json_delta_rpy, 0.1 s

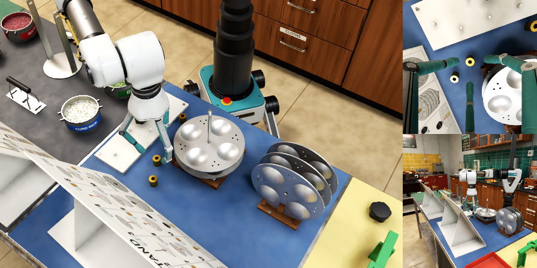R 623 -429 65, 0 0 -100, 17 99 0, 55, tips 0 -29 200, 32 18 200, -31 18 200. Base. Camera 1222 -485 879, -59 17 -79, 28 96 0

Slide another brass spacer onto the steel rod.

{"arm": {"rotation": {"roll": 0.0, "pitch": 0.1, "yaw": -0.2}, "grip": 0.23, "thumb": {"thumb_x": 0.0, "thumb_y": 3.6, "thumb_z": -0.5}, "index": {"index_x": -1.1, "index_y": -0.4, "index_z": -0.5}}}
